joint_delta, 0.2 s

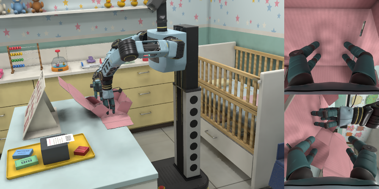R joints 68 59 -108 93 12 42 47, 465 -104 911, 20 97 -17, 3 17 99, 81, tips 18 -48 131, 19 48 131, -19 49 131, -19 -48 131. L joints 99 12 -127 95 -82 55 167, 425 33 837, 0 0 -100, 0 100 0, 59, tips 19 37 131, 19 -38 131, -19 -38 131, -19 38 131. Torso joints 715. Base. Camera 701 1657 1481, -27 -91 -32, -95 31 -5

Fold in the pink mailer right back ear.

R520550484477465584527501t500500500i500500500m500500500 L491497495492497494500497t500498500i500501500m500502500r500499500 T499 B500500500
